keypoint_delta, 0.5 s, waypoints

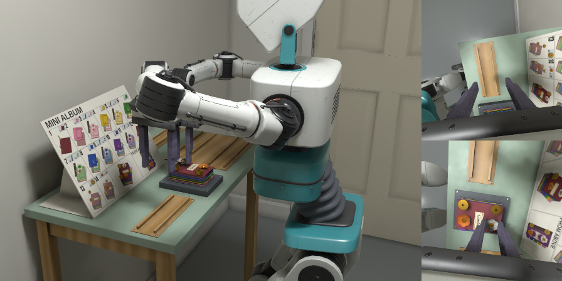R -86 661 1549, -1 100 1, -91 -1 40, 30. L -140 591 1338, 0 100 1, -91 0 40, 70. Base. Camera 728, 0 36 93, 100 0 0

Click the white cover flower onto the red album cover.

R500512500495500502505500498 L501499500498500501498501499 B500500500
